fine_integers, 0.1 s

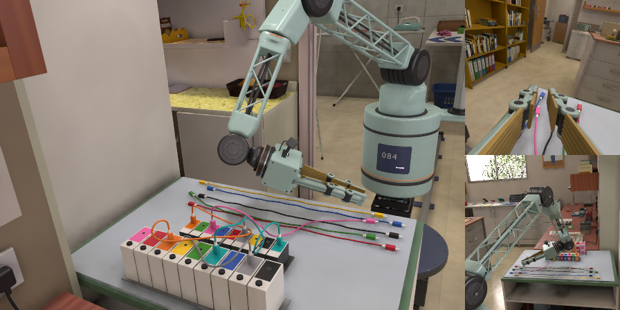R 757 -17 95, -26 90 -35, 96 28 1, 20. Base. Camera 1691 170 597, -80 -47 -38, -48 87 -7
75722,-1717,9462,-12118,-16323,-8522,2029,0,0,0

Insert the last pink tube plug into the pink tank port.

74998,-206,7162,-12199,-16121,-8574,2029,-3,-6,1
